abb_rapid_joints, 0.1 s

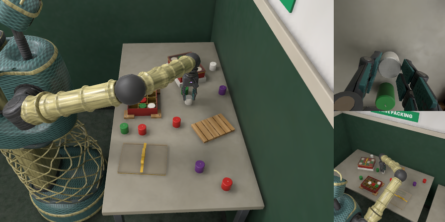R joints 113 9 61 80 -62 -72 -33, 812 110 58, 1 0 -100, -100 -6 -1, 40. Torso joints 511. Base. Camera 698 -1057 1098, -1 71 -71, 100 2 1
MoveAbsJ [112.8,9.3,61.4,80.0,-62.4,-71.6,-32.9], vmax, fine, tool0;
g_MoveTo 40.2;
Set_torso [511.3];
Set_base [0.0,0.0,0.0];

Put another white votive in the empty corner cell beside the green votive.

MoveAbsJ [113.2,9.5,61.7,80.3,-62.3,-72.0,-32.7], vmax, fine, tool0;
g_MoveTo 30.0;
Set_base [0.2,0.0,0.0];
